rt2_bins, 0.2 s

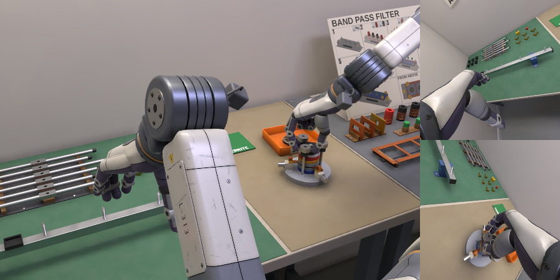R 500 -60 96, 0 0 -100, 96 29 0, 29, tips 15 25 124, 24 69 125, 6 69 125, -10 40 66, -21 39 59. L 438 445 242, 0 0 -100, -100 0 0, 96, tips 15 12 123, 21 -106 124, 4 -106 125, -13 -107 122, -28 -104 102. Base. Camera -7 771 665, 61 -62 -50, -72 -70 -1

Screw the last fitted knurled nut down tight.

0 128 128 128 127 129 188 178 128 128 128 128 128 128 128 128 128 128 128 128 128 128 128 128 128 128 128 128 128 0 128 128 128 128 128 128 128 128 128 128 128 128 128 128 128 128 128 128
